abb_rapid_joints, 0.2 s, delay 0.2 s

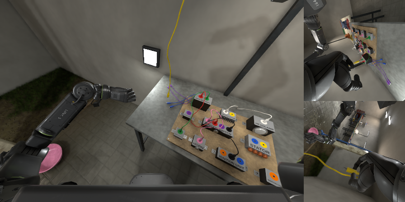R joints 104 50 -56 95 131 -61 -88, 486 -102 619, 73 56 -39, -57 81 11, 1, tips 14 29 90, 17 48 92, 5 38 52, -8 37 47, -18 35 43. L joints 29 48 -26 119 -84 56 72, 487 100 248, 74 -48 -47, 55 83 1, 11, tips 14 -21 90, 15 -54 91, 5 -37 62, -9 -34 55, -18 -32 50. Torso joints 821. Base. Head 0 50. Camera 131 0 622, 64 0 -77, 0 -100 0
T_ROB_R: MoveAbsJ [104.3,50.3,-55.6,95.3,130.8,-60.7,-87.8], vmax, fine, tool0;
T_ROB_R: g_MoveTo 1.2;
T_ROB_R: Set_thumb [14.1,29.2,89.7];
T_ROB_R: Set_index [16.9,48.2,91.6];
T_ROB_R: Set_middle [5.0,38.0,52.5];
T_ROB_R: Set_ring [-8.5,36.5,46.8];
T_ROB_R: Set_little [-18.3,34.9,42.5];
T_ROB_L: MoveAbsJ [28.7,47.6,-26.4,119.0,-84.3,55.8,72.5], vmax, fine, tool0;
T_ROB_L: g_MoveTo 11.0;
T_ROB_L: Set_thumb [14.2,-21.4,90.1];
T_ROB_L: Set_index [14.8,-53.5,91.3];
T_ROB_L: Set_middle [5.5,-36.5,62.0];
T_ROB_L: Set_ring [-8.9,-33.7,55.3];
T_ROB_L: Set_little [-17.6,-32.4,50.0];
Set_torso [821.0];
Set_base [0.0,0.0,0.0];
Set_head [0.1,50.0];

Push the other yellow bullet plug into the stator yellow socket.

T_ROB_R: MoveAbsJ [104.3,50.3,-55.5,95.3,130.9,-60.7,-87.8], vmax, fine, tool0;
T_ROB_R: g_MoveTo 0.0;
T_ROB_R: Set_thumb [17.1,36.2,87.7];
T_ROB_R: Set_index [17.3,40.3,87.5];
T_ROB_R: Set_middle [5.0,38.0,52.4];
T_ROB_R: Set_ring [-8.7,35.9,46.5];
T_ROB_R: Set_little [-18.0,34.9,42.5];
T_ROB_L: MoveAbsJ [40.2,28.7,-38.8,107.0,-85.6,63.3,64.5], vmax, fine, tool0;
T_ROB_L: g_MoveTo 7.5;
T_ROB_L: Set_thumb [14.6,-24.3,90.2];
T_ROB_L: Set_index [14.3,-54.5,91.3];
T_ROB_L: Set_middle [5.5,-36.5,62.7];
T_ROB_L: Set_ring [-7.9,-33.6,55.3];
T_ROB_L: Set_little [-17.6,-33.4,50.0];
Set_base [0.0,-0.2,0.0];
Set_head [-0.1,50.1];
